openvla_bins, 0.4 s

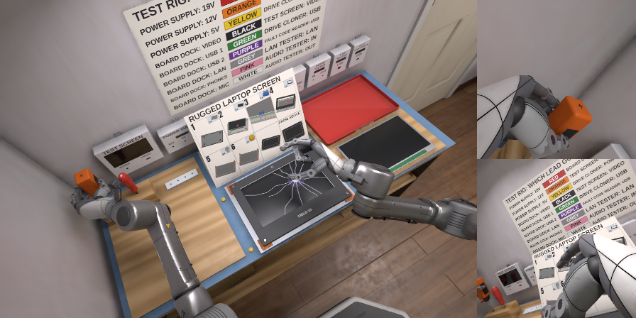R 144 9 789, -91 28 31, -21 -95 25, 46, tips 12 8 133, 16 94 134, 7 47 80, -11 43 71. L -448 82 825, -42 -50 76, 87 -47 17, 36, tips 14 -24 134, 26 -75 135, 7 -76 135, -11 -77 131. Base. Camera 1726, -10 -52 -85

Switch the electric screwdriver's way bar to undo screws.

128 128 128 128 128 128 114 128 128 128 128 128 128 128 128 128 128 128 128 162 134 88 129 135 139 51 128 128 127 128 128 128 128 128 128 128 128 128 128 128 128
